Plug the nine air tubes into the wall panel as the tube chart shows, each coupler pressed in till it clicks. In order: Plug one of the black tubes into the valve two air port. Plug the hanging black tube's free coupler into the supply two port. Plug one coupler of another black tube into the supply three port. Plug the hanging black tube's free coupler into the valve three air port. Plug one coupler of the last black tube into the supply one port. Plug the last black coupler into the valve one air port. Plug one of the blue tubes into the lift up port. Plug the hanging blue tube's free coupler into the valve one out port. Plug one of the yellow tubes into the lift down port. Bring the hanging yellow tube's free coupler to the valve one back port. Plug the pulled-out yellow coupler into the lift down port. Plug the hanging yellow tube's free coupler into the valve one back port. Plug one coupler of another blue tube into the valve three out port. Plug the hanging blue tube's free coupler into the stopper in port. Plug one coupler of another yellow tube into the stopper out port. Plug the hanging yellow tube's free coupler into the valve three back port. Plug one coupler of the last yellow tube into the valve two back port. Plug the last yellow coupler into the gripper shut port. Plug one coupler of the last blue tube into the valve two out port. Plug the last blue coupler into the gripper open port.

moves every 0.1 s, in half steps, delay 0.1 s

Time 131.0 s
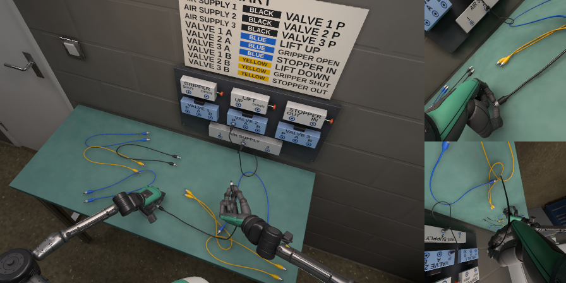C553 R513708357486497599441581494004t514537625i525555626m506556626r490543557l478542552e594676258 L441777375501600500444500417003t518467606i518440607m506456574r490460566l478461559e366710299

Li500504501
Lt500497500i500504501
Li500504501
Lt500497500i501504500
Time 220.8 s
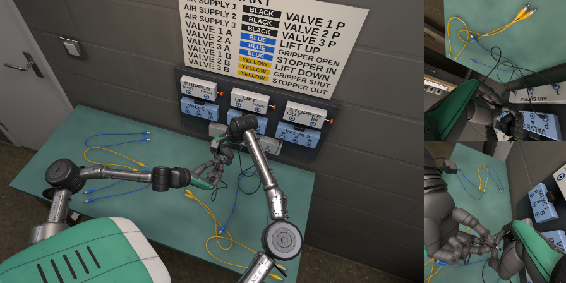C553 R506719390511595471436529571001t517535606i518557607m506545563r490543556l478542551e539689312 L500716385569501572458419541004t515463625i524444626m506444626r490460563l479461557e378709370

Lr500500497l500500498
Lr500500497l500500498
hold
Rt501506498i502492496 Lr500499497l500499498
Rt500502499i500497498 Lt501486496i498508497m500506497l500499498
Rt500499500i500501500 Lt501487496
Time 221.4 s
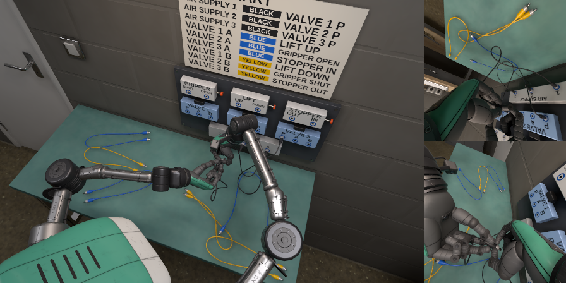C553 R506719390511595471436529571001t517535606i519557607m506545563r490543556l478542551e539689312 L500716385569501572458419541003t515463625i524444626m506444626r491460558l479460553e378709370

Rt500499500 Lr499499499l500499499
Rt500498500i500502500 Lm499506497
Rt500497500i500502500 Lt501488496r499499499l500499499
Rt500495500i499506500m500500501r500500501l500500501 Lr500498499
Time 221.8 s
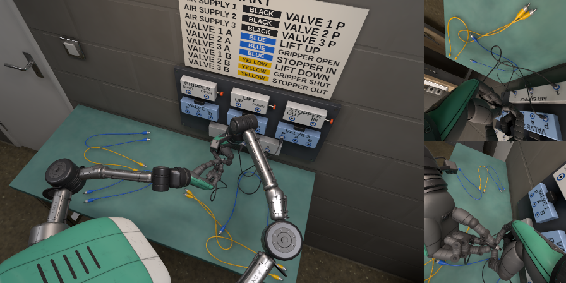C553 R506719390511595471436529571004t517533606i518559607m506545563r490543556l478542551e539689312 L500716385569501572458419541004t515463625i524444626m506444626r490459557l478459551e378709370

Rt500494501i499507500m500499505r500500503l501498503
Rt500497500i499505500m500500506r500499504l501497504 Lm500505498
Rm500500506r500498506l500499504
Rm500500506r500500504l500500503
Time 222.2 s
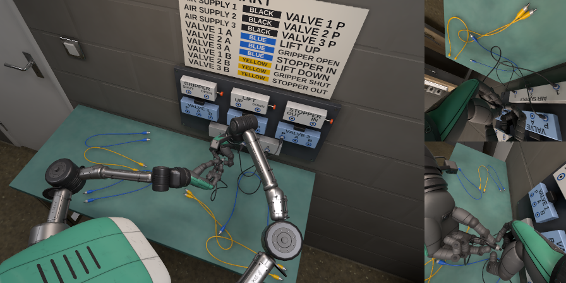C553 R506719390511595471436529571013t517527606i517566607m506544568r490542559l478539555e540689312 L500716385569501573458419541004t514463625i524444626m506444626r490457556l478459551e378709370

R502498501m500499505r500501504l500500503
R504496505r500500502 L497500501
R510482518r500500502 L479500515500494500500
R521468530m500500501r500499501l501500501 L455502533500486500500
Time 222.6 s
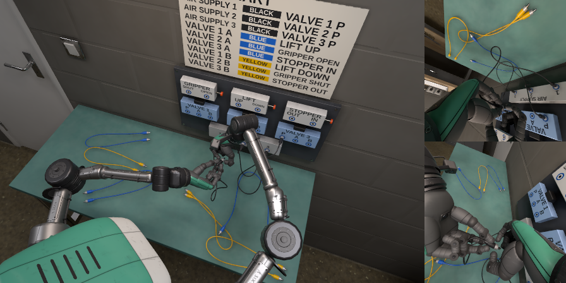C553 R507719391511595471436529571012t517528606i517566607m506543574r490541564l478539558e539689312 L500716385569501573458419541004t514463625i524444626m506444626r490457556l478459551e378709370

R548468517r500499501l501500501 L434502546500482500500
R578478491r500499501 L422504554500478500500
R573496462 L419504555500476500500
R544514440r500500501e562506442 L421504556500476500500
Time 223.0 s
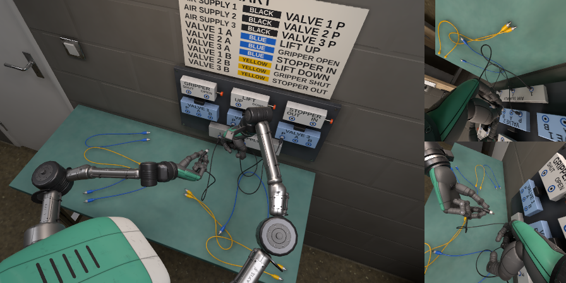C553 R518713392511595471436529571012t517528606i517567608m506543574r490540565l479539559e536687314 L485717396558501582453419534004t514463625i524444626m506443626r490457556l478459551e368710368

R525522428499500497500e565508430 L421504556500476500500
R520522425e560516427 L420502557501476498500
R518524428 L427504565501478498500
R519520438500500500500 L440502573500480500500
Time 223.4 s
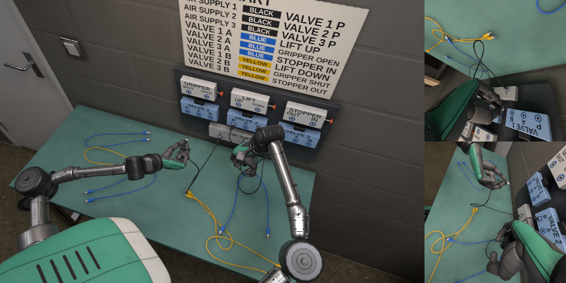C553 R524718377512595471436530571012t517528606i517567608m506543574r490540566l479539559e550690300 L468718409543500590447419525003t514463625i524444626m506443626r490457556l478459551e356710364

R512512463 L474504583500486500500
R504504486 L509500589
L522502576t502487496
L519500555t502486495i498508497m500506497
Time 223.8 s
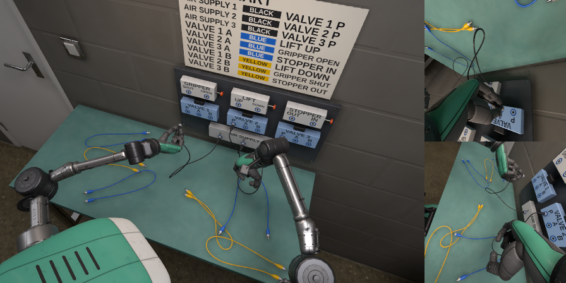C553 R526720371512595472436530571012t517528606i517567608m506543574r490540566l479539559e555692292 L464718427535500594445419521003t514463625i524444626m506443626r490457556l478459551e356711364

L514498530502500501500t502485495i498509497m500507497
L508498513t502487496i498508497m500506497
L502498504t502488497i498507498
Lt502489497m499505498
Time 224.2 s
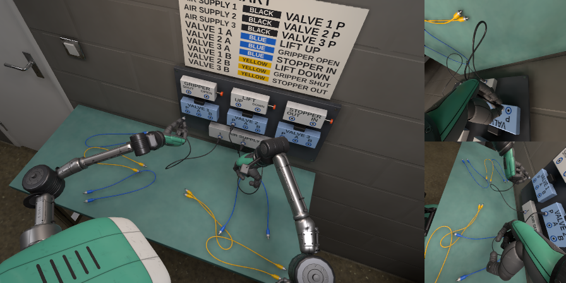C553 R526720371512595471436530571012t517528606i517567608m506543574r490540566l479539559e555692292 L466718433535500594445419521003t514462625i525445626m507443626r490457556l478459551e361711366

L500500500
Lm499506497
hold
hold
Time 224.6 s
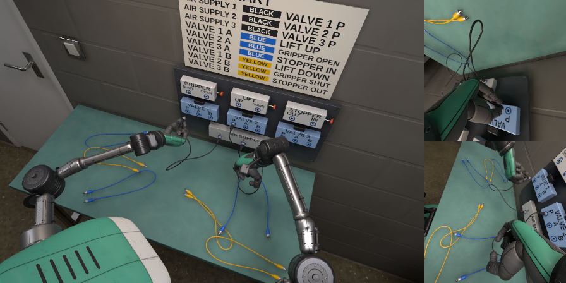C553 R526720371512595471436530571012t517528606i517567608m506543574r490540566l479539559e555692292 L466718433535500594445419521003t514463625i524444627m506444626r490457556l478459551e361711366

hold
hold
L502498523497506501500t502487496i498509497
L506498542494510501500t502485495m500507497
L508498536494508501500
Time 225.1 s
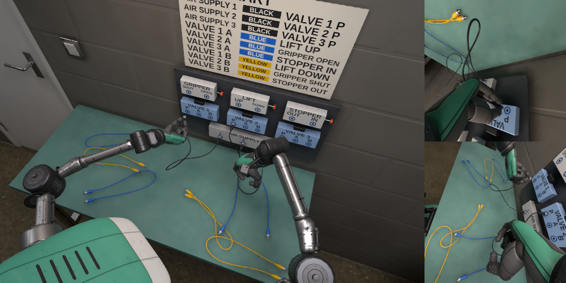C553 R526720371512595471436530571012t517528606i517567608m506543574r490540566l479539559e555692292 L467718436538501593446419523003t514462625i524445626m506444626r490457556l478459551e362711366

L510498518
L510498507t502485495
L510500507e509494504
L508500510t502484494i497510496
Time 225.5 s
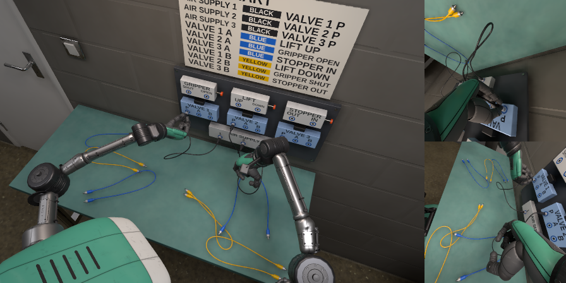C553 R526720371512595471436530571012t517528606i517567608m506543574r490540566l479539559e555692292 L469718440540503592447419526003t514462625i525445626m506444626r490457556l478459551e365710367

L504500512t503482494m500509496
L502500511t503481493i497511496
Lt503480493
hold
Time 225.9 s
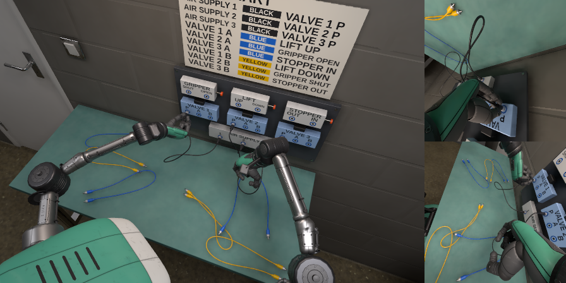C553 R526720370512595471436530571012t517528606i517567608m506543574r490540566l479539559e555693292 L469718441540503592447419526002t513462625i524445626m507444626r490457556l478459551e366709367

hold
hold
hold
hold
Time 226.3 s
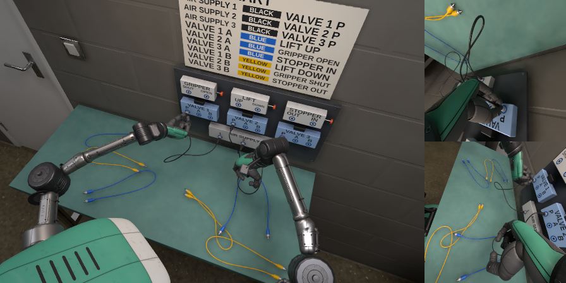C553 R526720370512595471436530571012t517528606i517567608m506543574r490540566l479539559e555693292 L469718441540503592447419526002t513461625i525445626m507443626r490457556l478459551e366710368

L499500504m499510495
L497500501t503484494i497509496m499508496r500500501l500500501
L499500497503498499500t502495497i499502498m499502498r500503503l501501503
R500500500 L499498494504494498500t502505499i500493500m500496499r500502505l501502507
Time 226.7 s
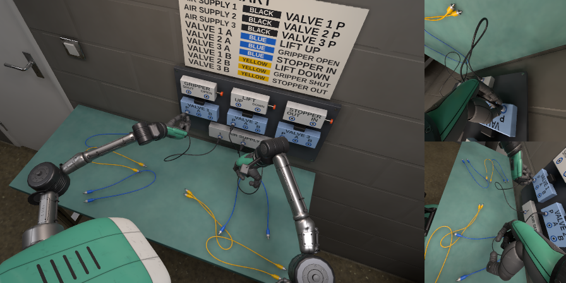C553 R526720371512595471436530571012t517528606i517567608m506543574r490540566l479539559e555693292 L469718441540503592447419526002t513461625i524444626m506443626r490457557l478459551e365710367

L498498489504492498500t502507500i500493500m500495499r500502508l500501505
L495498485503492499500t501507500i500494499m500495499l500501503
L495498490i499498499m500497500r500500504l500500502
Lt500501500
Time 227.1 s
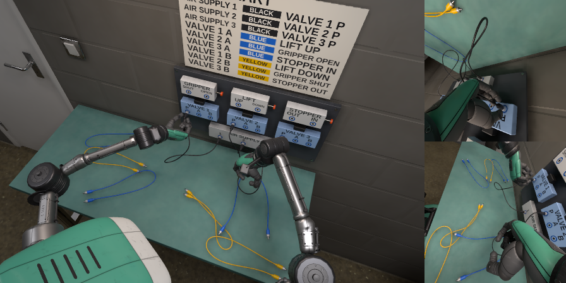C553 R526720371512595471436530571012t517528606i517567608m506543574r490540566l479539559e555693292 L468718439535500594445419521015t515468624i525437625m506438625r490460565l478460557e365710367

Li499501500m500500501r500500501l500500502
hold
Lt500498500i500502500m500502500
Lt500496500i500504500m500506499
Lt500496500i500504500m500506500
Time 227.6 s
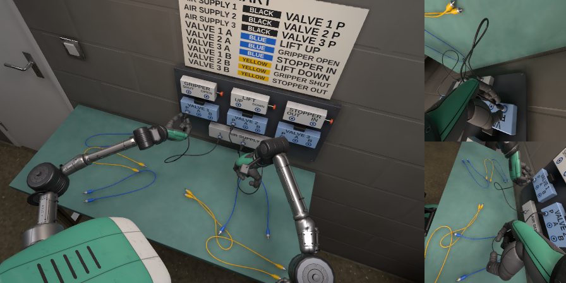C553 R526720371512595471436530571012t517528606i517567608m506543574r490540566l479539559e555693292 L468718439535500594445419521015t515468624i523438625m506438626r490460566l478461559e365710367

Lt500496500i500504500m500505500
L500500500t500496500i500504500m500499500
Lt500496500i500504500
Lt500496500i500505500
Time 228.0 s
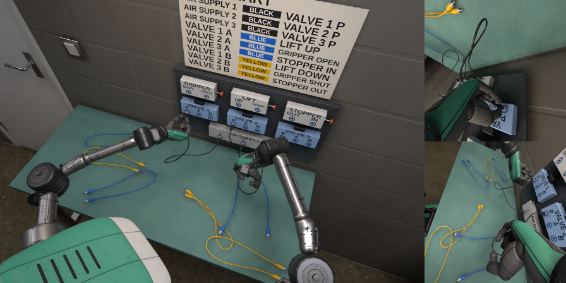C553 R526720371512595471436530571012t517528606i517567608m506543574r490540566l479539559e555693292 L468718439535500594445419521005t515463624i524443625m506443625r490460566l478461559e365710367

Lt500496500i500505500
Lt500496500i500506500
Lt500495500i500506499
Lt500498499i499502499m500501499
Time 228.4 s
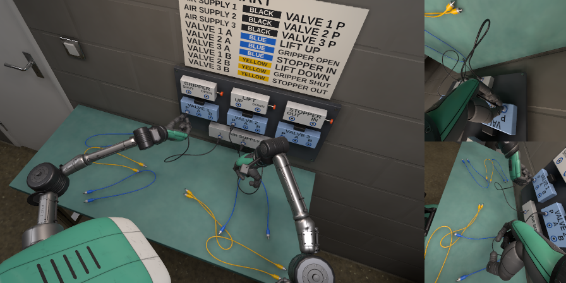C553 R526720371512595471436530571012t517528606i517567608m506543574r490540566l479539559e555693292 L468718439535500594445419521001t515460624i524447626m506441625r490460566l478461559e365710367

Lt500494498i499503499m500504499r500500499l501500499
Lr500500497l501500497
L502500504t501494498i499502499m500505499
L503500507r500500497l500500497
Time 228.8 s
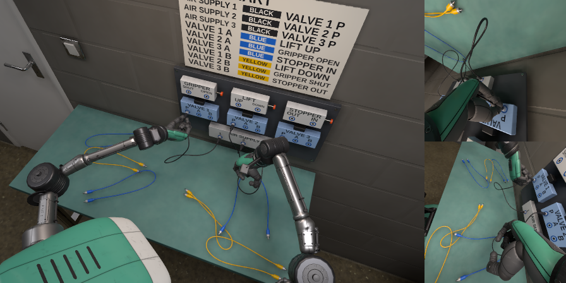C553 R526720371512595471436530571012t517528606i517567608m506543574r490540566l479539559e555693292 L468718439535500594445419521000t515457624i524451625m506441626r490460565l479461558e365710367

L502500511i499502499r500500497l500500498
L505500515t501493498i499503499m500505498r500500497l500500498
L505500518t501492497i499504498m500506497r500500497l500499498
L505500522t502490497i499505498r500499497l501499498
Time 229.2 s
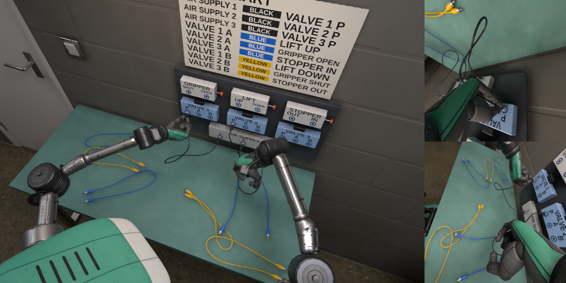C553 R526720370512595471436530571012t517528606i517567608m506543574r490540566l479539559e555693292 L469718439535501594445419521000t514457624i524450625m506441626r490460561l479460555e365710367

L505500522t502489496m500507497l500499498
Lt502488496i498506498m500508497r500499498l500499498
hold
Lr499499499l500499499
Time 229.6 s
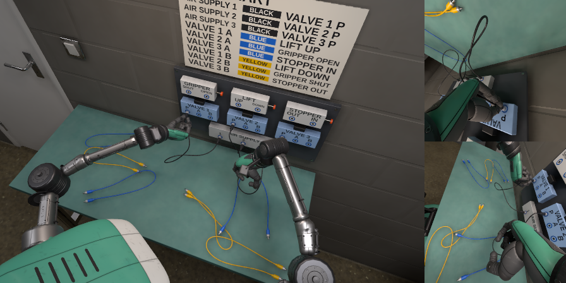C553 R526720370512595472436530571012t517528606i517567608m506543574r490540566l479539559e555693292 L469718439536501593445419521000t514456624i524451625m507440625r491459558l479459552e366710367

Lr499499499
L500502514
L498502506
L498502506r500498499
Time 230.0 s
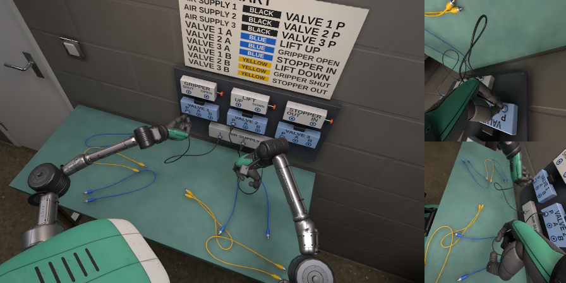C553 R526720370512595472436530571012t517528606i517567608m506543574r490540566l479539559e555693292 L469718439536500593445419521000t514456624i524451625m507440626r490459557l478458551e366710367

hold
hold
hold
hold
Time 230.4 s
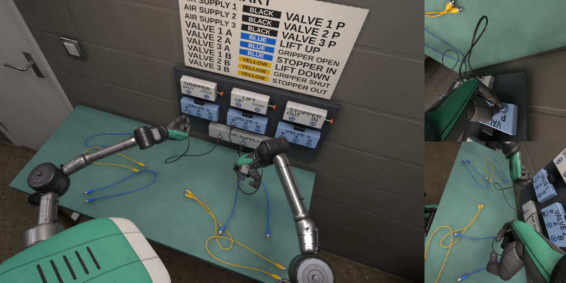C553 R526720370512595471436530571012t517528606i517567608m506543574r490540566l479539559e555693292 L469718439535500594445419521000t514456624i524451625m507440626r490457556l478458551e365710367

L500500507
L500498507
L502498511
L503498514
L503498517
L504498519
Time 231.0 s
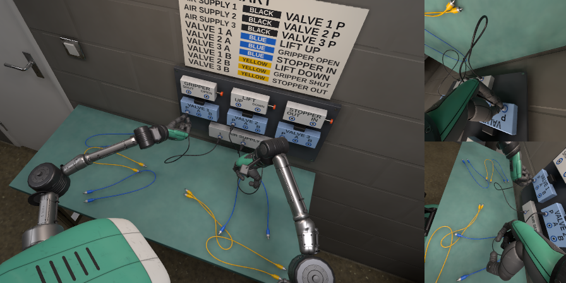C553 R526720370512595471436530571012t517528606i517567608m506543574r490540566l479539559e555693292 L469718439535501594445419521000t514456624i524451625m507440626r490457556l478458551e366710367

L504500519
L505500518
L503500521
L500500522
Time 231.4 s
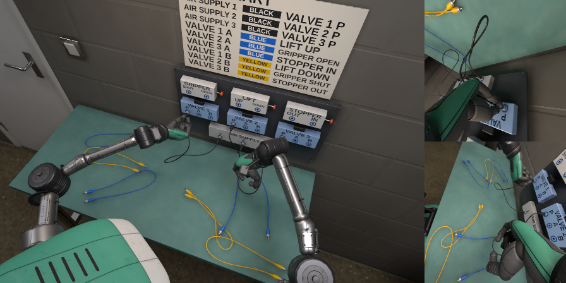C553 R526720370512595471436530571012t517528606i517567608m506543574r490540566l479539559e555693292 L469718439535501594445419521000t513456624i524451625m507440626r490457556l478458551e366710367

L502500523
L504502524
hold
L504502524
hold
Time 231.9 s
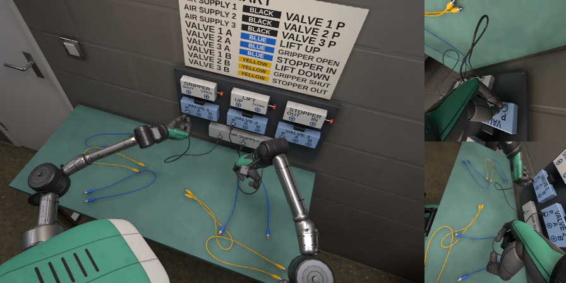C553 R526720370512595472436530571012t517528606i517567608m506543574r490540566l479539559e555693292 L469718439536501593445419522000t513456624i524452625m507440626r490457556l478458551e366710368

hold
L500502514
L498502506
L499502504
hold
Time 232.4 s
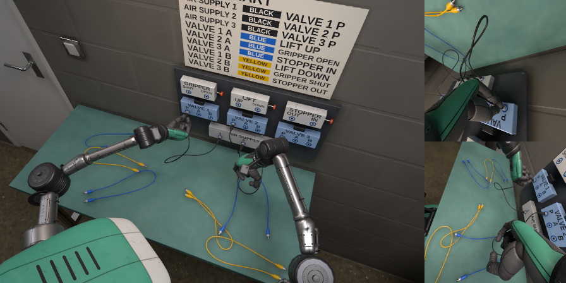C553 R526720371512595471436530571012t517528606i517567608m506543574r490540566l479539559e555693292 L469718439535501593445419521000t513456624i524452625m507440626r490457556l478458551e366710367

hold
hold
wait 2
L500498507
L501498510
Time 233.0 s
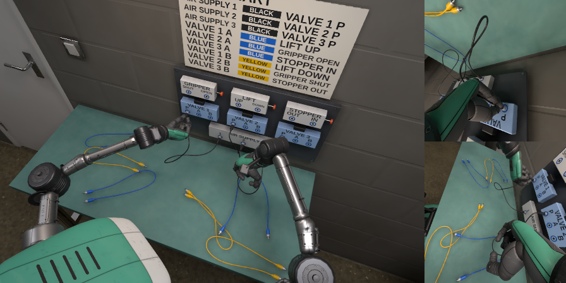C553 R526720370512595471436530571012t517528606i517567608m506543574r490540566l479539559e555693292 L469718439535500594445419521000t513456624i524451625m507440626r490457556l478458551e365710367

L503498514
L503500517
L504500519
L507500519
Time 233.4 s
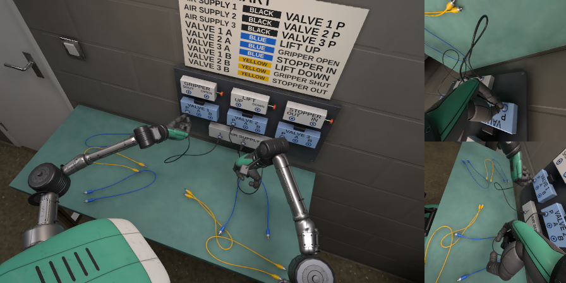C553 R526720370512595471436530571012t517528606i517567608m506543574r490540566l479539559e555693292 L469718439535501593445419521000t513456624i524452625m507440626r490457556l478458551e366710367

hold
L504500519
L500500522
hold
L504502524
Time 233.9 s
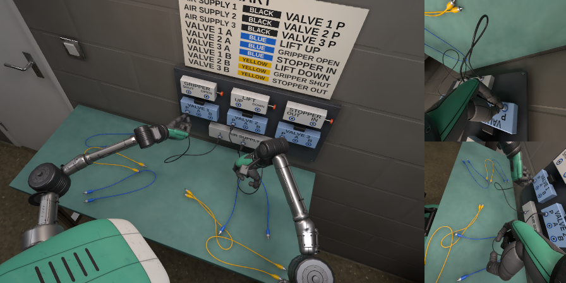C553 R526720370512595471436530571012t517528606i517567608m506543574r490540566l479539559e555693292 L469717439536501593445419522000t513456624i524452625m507439626r490457556l478458551e366710368

hold
hold
hold
L500502514
L498502506
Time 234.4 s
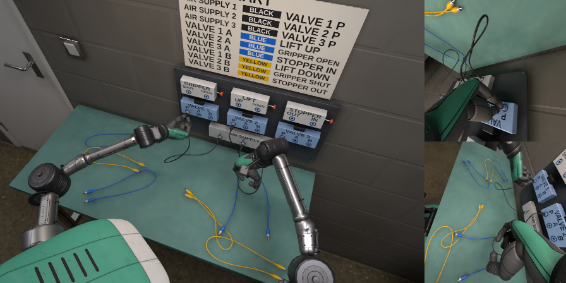C553 R526720370512595472436530571012t517528606i517567608m506543574r490540566l479539559e555693292 L469717439536501593445419522000t513456624i524452625m507439625r490457556l478458551e366710368

L498502506
hold
hold
hold
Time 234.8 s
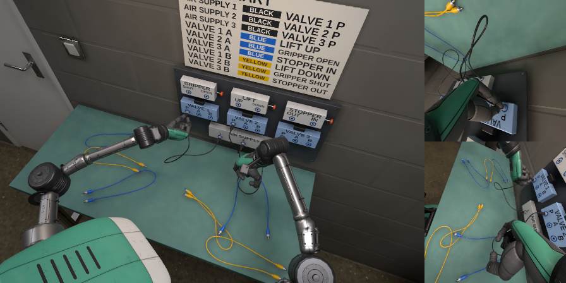C553 R526720371512595471436530571012t517528606i517567608m506543574r490540566l479539559e555693292 L469718439535500594445419521000t513456624i524452625m507439626r490457556l478458551e365710367

hold
L498498506
L495496504
L494496506
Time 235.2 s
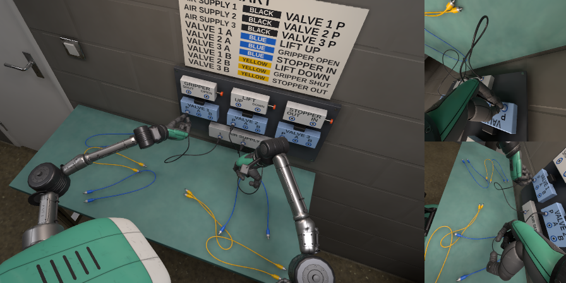C553 R526720370512595471436530571012t517528606i517567608m506543574r490540566l479539559e555693292 L469717439535501594445419521000t513456624i524452625m507439626r490457556l478458551e365710367

L494496506
L496496509
L498496513
L500496514
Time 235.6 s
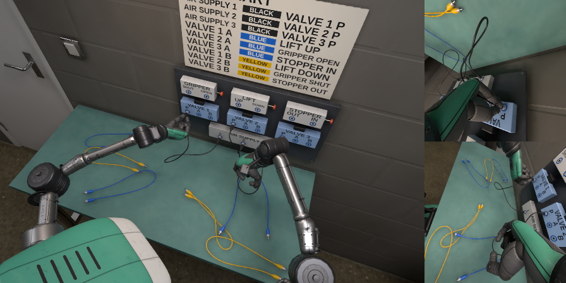C553 R526720370512595471436530571012t517528606i517567608m506543574r490540566l479539559e555693292 L468717439536501593445419522000t513456624i523452625m507439626r490457556l478458551e365710367

L500498519
L502500523
L504500524
L504500524
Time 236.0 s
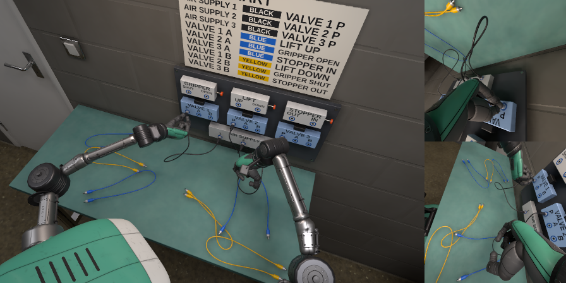C553 R526720370512595472436530571012t517528606i517567608m506543574r490540566l479539559e555693292 L469717440536501593445419522000t513456624i523453625m507439626r490457556l478458551e366710367

hold
hold
hold
L498502513
L497502505
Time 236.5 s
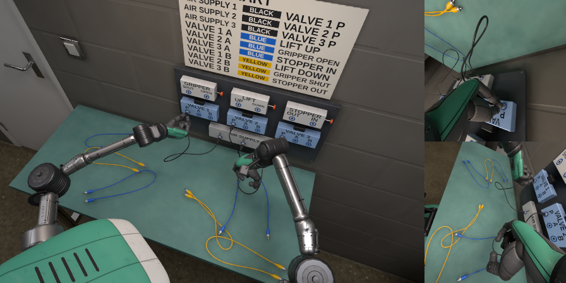C553 R526720370512595472436530571012t517528606i517567608m506543574r490540566l479539559e555693292 L469717440536501593445419522000t513456624i523453624m507438626r490457556l478458551e366710368

L498502503
hold
hold
Lm499510496
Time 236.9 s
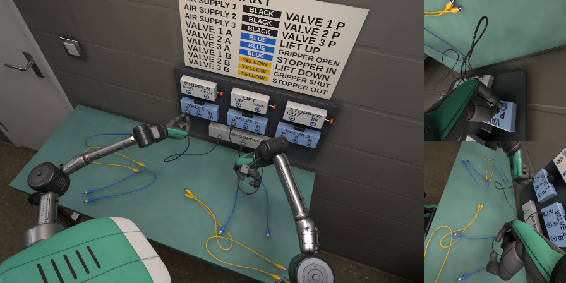C553 R526720371512595471436530571012t517528606i517567608m506543574r490540566l479539559e555693292 L468717440535500593445419521000t513456624i523453625m507438626r490457556l478458551e365710367

hold
hold
L499502504
hold
L502504508
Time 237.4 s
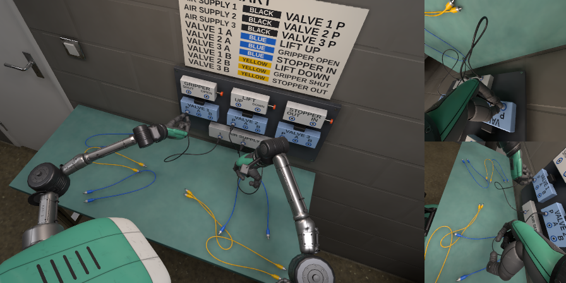C553 R526720370512595471436530571012t517528606i517567608m506543574r490540566l479539559e555693292 L468717440535500594445419521000t513456624i523452625m506439626r490457556l478458551e365710367

L503502514e508494503
L505502518t503490496i499503498e509492504
L506500520t503495498i499501499m500507497r500501501
Lt503494498r500501502l501501501
